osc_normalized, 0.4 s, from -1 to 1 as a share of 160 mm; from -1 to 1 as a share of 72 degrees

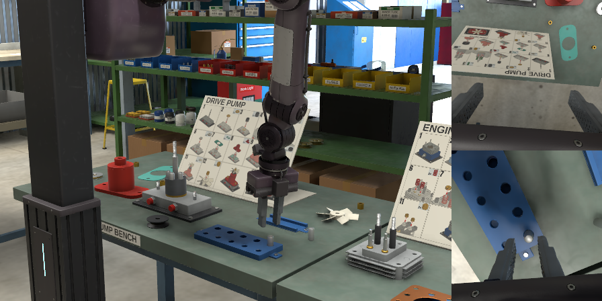R 188 -392 75, 4 12 -99, 93 -36 0, 28. L 504 89 550, 0 0 -100, 0 100 0, 110. Base. Camera -908 -1270 574, 71 66 -23, 68 -74 -1

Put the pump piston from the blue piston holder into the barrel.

[-0.005, -0.044, -0.011, 0.000, -0.003, 0.032, 0.50, 0.000, 0.000, 0.000, 0.000, 0.000, 0.000, -1.00, 0.000, 0.000, 0.000]
